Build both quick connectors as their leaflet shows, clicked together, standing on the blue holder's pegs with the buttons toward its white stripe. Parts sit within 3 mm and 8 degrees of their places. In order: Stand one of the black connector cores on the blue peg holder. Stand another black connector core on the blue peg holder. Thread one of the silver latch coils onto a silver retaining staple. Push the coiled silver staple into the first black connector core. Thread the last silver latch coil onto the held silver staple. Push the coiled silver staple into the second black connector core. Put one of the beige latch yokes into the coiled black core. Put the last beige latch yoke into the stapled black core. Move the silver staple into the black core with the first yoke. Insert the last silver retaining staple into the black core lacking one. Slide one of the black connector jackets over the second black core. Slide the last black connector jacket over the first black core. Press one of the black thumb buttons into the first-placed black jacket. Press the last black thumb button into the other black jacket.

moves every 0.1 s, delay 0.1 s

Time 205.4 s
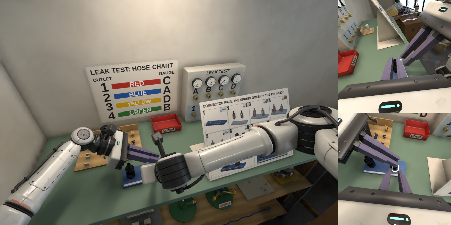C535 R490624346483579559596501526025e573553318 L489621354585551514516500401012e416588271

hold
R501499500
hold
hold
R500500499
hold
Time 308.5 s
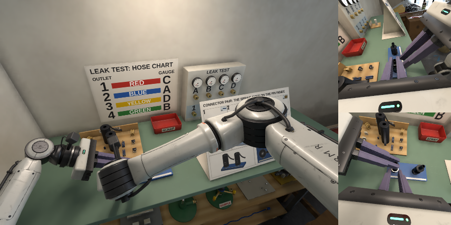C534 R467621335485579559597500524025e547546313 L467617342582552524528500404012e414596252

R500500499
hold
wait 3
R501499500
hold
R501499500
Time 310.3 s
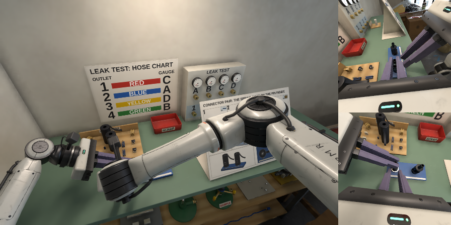C534 R467620334485579559597500524025e547546313 L467617342582552524528500404012e414596252

hold
R500501500
R499502500
hold
R499501500
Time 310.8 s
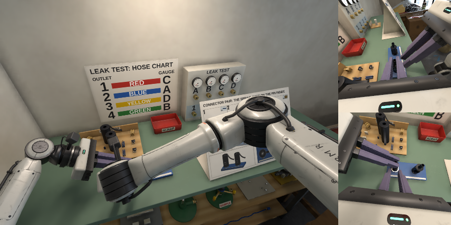C534 R467620334485579559597500524025e547546313 L467617342582552524528500404012e414596252

R501501497502500500500
R502501493503500501500
R503501491504500501500
R503502491504500501500
R503504491503500501500
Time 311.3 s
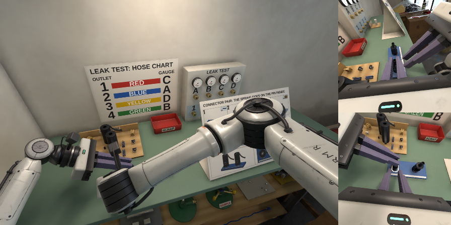C534 R468621331484576563597500524025e546547313 L467617342582552524528500404012e414596252

R504505493503500501500
R505508497503500501500
R505510501502501500500
R504509504501501500500
R502507507501500500500
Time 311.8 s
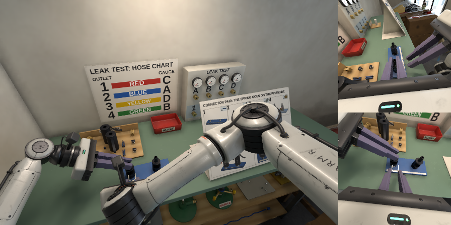C534 R470625330484573567597500524025e546550313 L467617342582552524528500404012e414596252

R500505510501500500500
R498502511
R497500510
R498499509
R498500506
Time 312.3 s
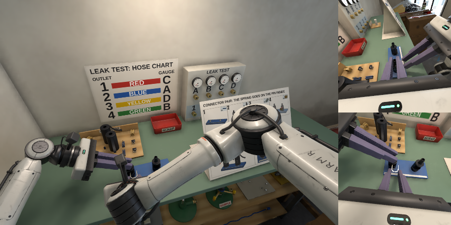C534 R470627334484572567597500523025e546550313 L467617342582552524528500404012e414596252

R499500504
R499500503
hold
R500500501
hold
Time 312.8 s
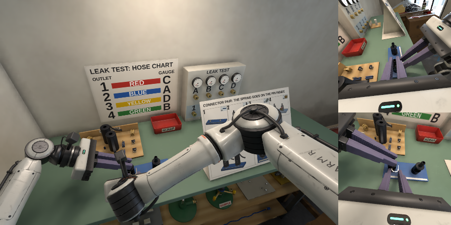C534 R469627337483572567597500524025e547550313 L467617342582552524528500404012e414596252

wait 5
R501499494498500500500
R503499489497500499500
R503498488496500499500
R501497489496501499500
R499495493495501498500
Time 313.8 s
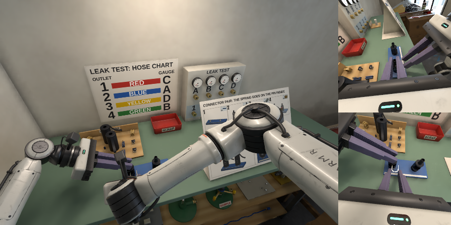C534 R470626332484575564597501523025e547549313 L467617342582552524528500404012e414596252

R496493497493501498500
R495492499493502498500
R495492499493502498500
R496494500495501499500
R497497502497500499500
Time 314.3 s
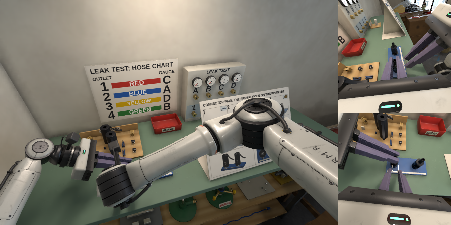C534 R468622331489583555598500520025e545546313 L467617342582552524528500404012e414596252

R498499503
R498500503499500500500
R499500502
hold
hold
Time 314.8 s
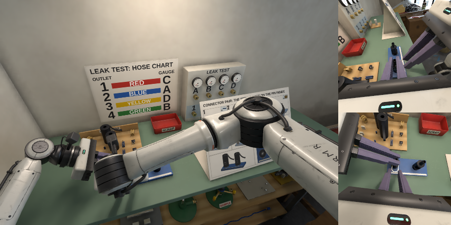C534 R467622332489584553598500521025e545546313 L467617342582552524528500404012e414596252

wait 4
R500500501
hold
R501500501
R501500501
R500500501
